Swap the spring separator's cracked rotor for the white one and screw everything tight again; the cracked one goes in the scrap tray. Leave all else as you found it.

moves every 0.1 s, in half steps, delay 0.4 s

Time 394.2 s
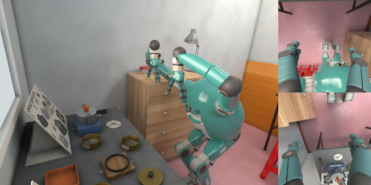C518 R528574562500600500538500407126t500425646i512574647m488574647e528552627 L553580483500600500463500593126t500575645i512426647m488426647e600550431

hold
R500496500 L500494500e493504498
R503484501e508480504 L503482501e482508498
R503468501e510464503 L503468501e474502498
R503454501e509454501 L501456502e475490502
R500446500e509450497 L500446500e487472507
R500450500499500503500e508456497 L500450500498500501500e498462507
R500454500e506458498 L500454500e505458507
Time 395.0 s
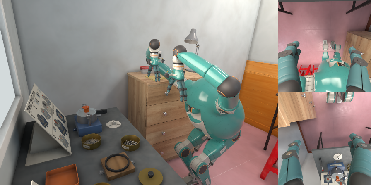C518 R528571562500600500538500408126t500425646i512574647m488574647e529551627 L553577483500600500463500593126t500575645i512426647m488426647e598550431

R500458500500500500500e506458500 L500458500e506458504
R500458500e508456499 L500458500e508460504
R499462498e506460500 L500462500e505462502
R500460500e504460499 L500462500e505460502
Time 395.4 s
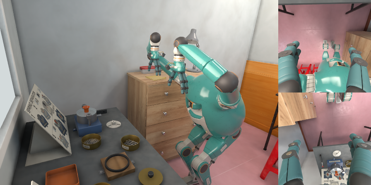C518 R528560562499600499538500408126t500425646i512574647m488574647e531541627 L554566483499600499463500593126t500575645i512426647m488426647e595545432

R498458501e504458501 L498460501e505458502
R497464499e505458502 L497464499e507458502
R497480499e504466505 L497478499502500499500e506468498
R497494499 L497494499
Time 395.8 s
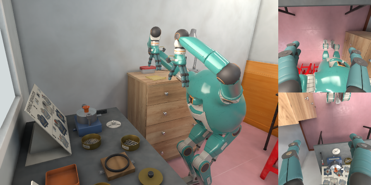C518 R528551562499600499538500407126t500425646i512574647m488574647e532532627 L554557483499600499463501593126t500575645i512426647m488426647e596536433

hold
hold
R500496500500500500500
hold
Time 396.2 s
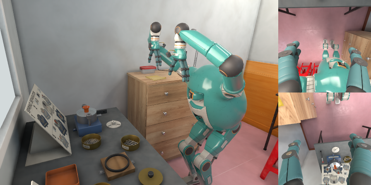C518 R528545562499600499538499408126t500425646i512574647m488574647e533523627 L553550483500600500463500593126t500575645i512426647m488426647e597528434

R499502498500504500500t500505500i500495500m500495500 L498502501500506500500t500495500i500505500m500505500
R497512492500524500500t500512500i500488500m500488500 L493514505500526500500t500488500i500512500m500512500e507492502
R494524483499548498500 L486528509500552500500t500488500i500512500m500512500e510488503
R490536472499572498500t500510499i500490499m500490499 L479542512500578500500t500490500i500511500m500511500e503494503
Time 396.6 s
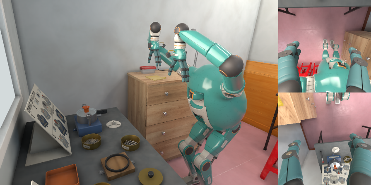C518 R528545562500600499538500408126t500425646i512574647m488574647e533523627 L553551483500600500463500593126t500575645i512426647m488426647e597528433

R487546464500590500500t500507500i500489500m500489500 L473554514500598500500t500493500i500511500m500511500e484514502
R484552461500598500500t500506500i500489500m500489500 L470560517500608500500t500494500i500511500m500511500e475526500
R484554459500602500500t500506500i500488500m500488500 L470562517500610500500t500495500i500511500m500511500e475524502
R484554461500604500500t500506500i500489500m500489500 L470562517500610500500t500494500i500511500m500511500e472528504
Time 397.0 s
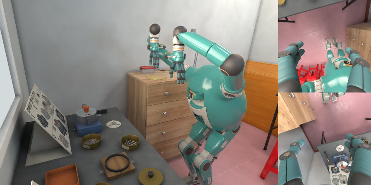C518 R527549559500600499514499401109t500436646i512562647m488562647e533523626 L551555484500600500489500599108t500564646i512438647m488438647e598527434

R486552460500604500500t500507500i500489500m500489500 L470560517501612502500t500493500i500511500m500511500e467538503
R486552460498604501500t500508500i500488500m500488500 L470560517501612502500t500492500i500511500m500511500e466546501
R486552460498604501500t500509500i500488500m500488500e484510472 L470562517500612500500t500491500i500512500m500512500e464546506
R486552460498604501500t500509500i500488500m500488500e485510469 L471560519500610500500t500491500i500512500m500512500e465544508
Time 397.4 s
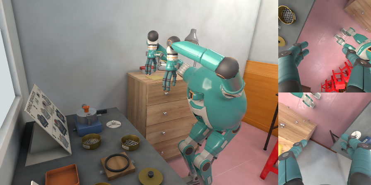C518 R523560550500600500444500417088t500444646i512549647m488549647e531523623 L545568488500600500562500578089t500556646i512450647m488450647e593530434

R484554461500604500500t500509500i500489500m500489500e488504466 L472556516500604500500t500491500i500512500m500512500e469544509
R484552461500604500500t500509500i500495500m500495500e486512465 L477546512500588500500t500492500i500505500m500505500e473538507
R486552460498604501500t500511500i500495500m500495500 L482534510500566500500t500489500i500505500m500505500e485524505
R487552462498602501500t500512500 L491520505500536500500t500488500e491516503
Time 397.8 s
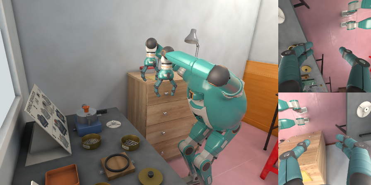C518 R520571542500600500402500479066t500453646i512536647m488536647e529523617 L538581491500600500600500507066t500547646i512463647m488463647e586539435

R486548465500596500500t500505499i500494499m500494499 Lt500499499i500503499m500503499e496506501
R487542469500580500500t500519494i500484495m500484495 L500500500t500488497i500511497m500511497
R491532475500562500500t500505499i500497499m500497499 Lt500495500i500501500m500501500
R496516489500534500500t500516496i500491498m500491498 L500500500500500500500t500487497i500507498m500507498
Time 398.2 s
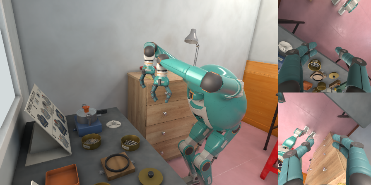C518 R517583533500600499415500553046t500465646i512528647m488528647e526525609 L533591494500600500587500451047t500536646i512472647m488472647e580547437

Rt500494503i500509503m500509503 Lt500500501i500495501m500495501
Rt500494502i500507502m500507502 Li500496501m500496501
hold
hold
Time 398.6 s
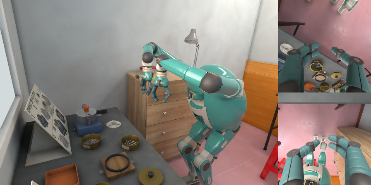C518 R514591527500600500454500589024t500478643i512519644m488519644e525525601 L533591494500600500587500450032t500527645i512478646m488478646e580548438

Lt500501500 B501500500
Ri500501500m500501500 B506500499
B515499498
B525499497
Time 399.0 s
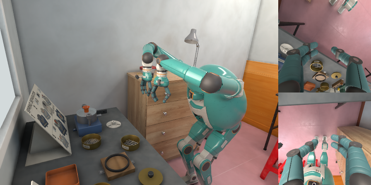C518 R514591527500600500455500590035t500473645i512525647m488525647e525525601 L533591494500600500586500450035t500527645i512474647m488474647e580548437

B535498496
B544498495
B552498494
B558497493
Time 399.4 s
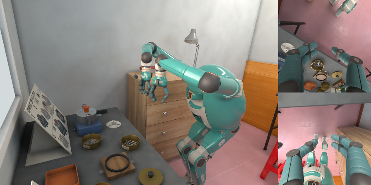C518 R511590526500600500456500590036t500473645i512526647m488526647e523525600 L530590493500600500586500449036t500527645i512474647m488474647e577548437

B563497492
B567497492
B569497491
B569496491
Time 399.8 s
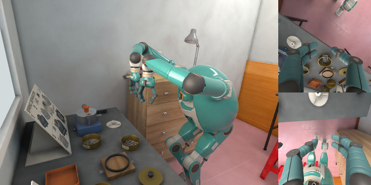C518 R492591522500600500457500590036t500473645i512526647m488526647e507525596 L510590488500600500585500448036t500527645i512474647m488474647e558548432

B567496492
B565497492
B561497492
B556497493
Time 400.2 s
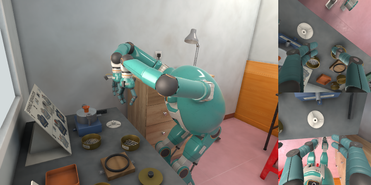C518 R463591516500600500459500591036t500473645i512526647m488526647e481525590 L481591482500600500584500446036t500527645i512474647m488474647e529548424

B549498494
B541498495
B532499496
B523499498
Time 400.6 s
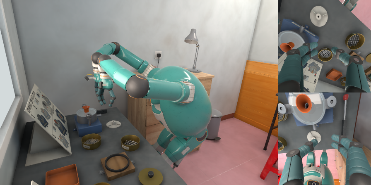C518 R436591511500600500462500592036t500473645i512526647m488526647e455525584 L453591477500600500583500444036t500527645i512474647m488474647e499548418

B512499499
hold
hold
hold
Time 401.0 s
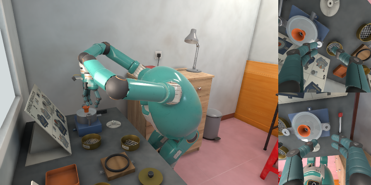C518 R420591508500600500463500593036t500473645i512526647m488526647e438525581 L436591474500600500582500443036t500527645i512474647m488474647e479548414

hold
hold
hold
hold
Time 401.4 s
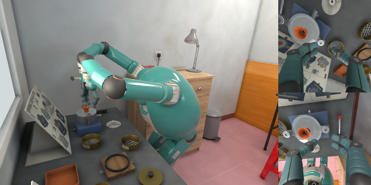C518 R419591508500600500463500593036t500473645i512526647m488526647e435525580 L435591474500600500582500443036t500527645i512474647m488474647e476548413

L490518501
L482538502
L482556502
L488562502
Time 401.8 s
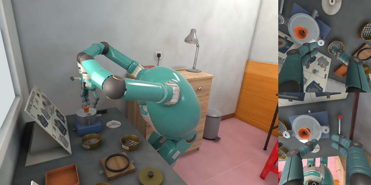C518 R418591508500600500463500593036t500473645i512526647m488526647e435525580 L435591474500600500582500443036t500527645i512474647m488474647e476548413

L494556502500502500500
L498542501
L500522500
hold
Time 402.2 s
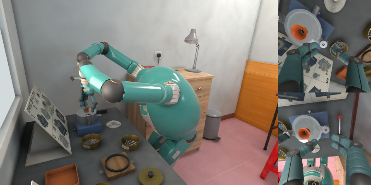C518 R418591508500600500463500593036t500473645i512526647m488526647e435525580 L431599474500600500582500443036t500527645i512474647m488474647e475552414

L500500500
hold
hold
R487516498500506500500 Lt500492500i500509500m500509500
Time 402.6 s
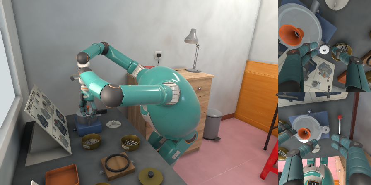C518 R418591508500600500463500593036t500473645i512526647m488526647e435525580 L431607474500600500582500442036t500527645i512474647m488474647e474557413

R476532498500512500500 Lt500488500i500512500m500512500
R478550497500514500500 L502500499t500488500i500512500m500512500
R484560497500514500500 L502498499t500495499i500504499m500504499
R493554498500510500500 Lt500483492i500513494m500513494
R498540501 Lt500469481i500525487m500525487
R500522500 Lt500465477i500528485m500529485
